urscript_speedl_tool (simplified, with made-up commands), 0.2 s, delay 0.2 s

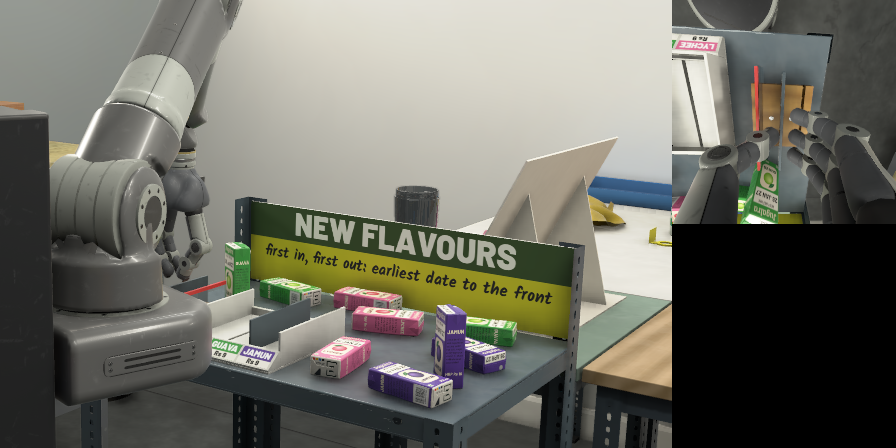R -266 461 1888, -3 100 2, -84 -3 54, 11, tips 0 -19 175, 30 16 178, 0 16 178, -30 16 178. Base. Camera 560, 1 20 98, 100 -3 0

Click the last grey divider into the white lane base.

speedl(in_tool([-0.001, -0.001, 0.036, 0.00, 0.00, 0.00]), a=5)
rq_move(236)
set_thumb([0.000, 0.000, 0.000])
set_index([0.000, 0.000, 0.000])
set_middle([0.000, 0.000, 0.000])
set_ring([0.000, 0.000, 0.000])
set_base([0.000, 0.000, 0.00])
